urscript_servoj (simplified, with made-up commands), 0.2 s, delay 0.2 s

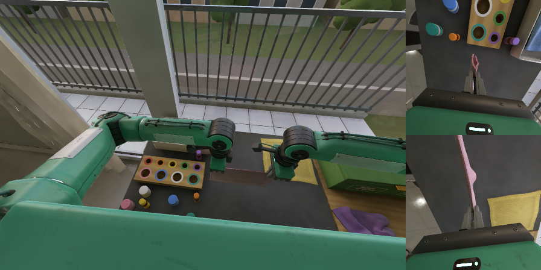R joints 76 59 -96 136 72 -83 -8, 380 -229 186, 0 0 -100, 100 -5 0, 4. L joints 65 16 -83 118 69 -100 5, 388 -26 186, -1 -1 -100, 100 -6 -1, 4. Torso joints 641. Base. Head 5 52. Camera 130 5 723, 61 5 -79, 9 -100 0
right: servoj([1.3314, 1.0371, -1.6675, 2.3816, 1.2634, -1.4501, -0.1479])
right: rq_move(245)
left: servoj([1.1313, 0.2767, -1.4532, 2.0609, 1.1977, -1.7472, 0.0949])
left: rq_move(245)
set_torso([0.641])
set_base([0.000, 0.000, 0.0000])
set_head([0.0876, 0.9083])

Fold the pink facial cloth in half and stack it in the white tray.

right: servoj([1.3906, 0.9949, -1.6084, 2.2752, 1.3703, -1.4886, -0.2268])
right: rq_move(250)
left: servoj([1.1912, 0.2856, -1.3943, 1.9706, 1.2659, -1.7596, -0.0154])
left: rq_move(250)
set_base([0.000, 0.000, -0.0001])
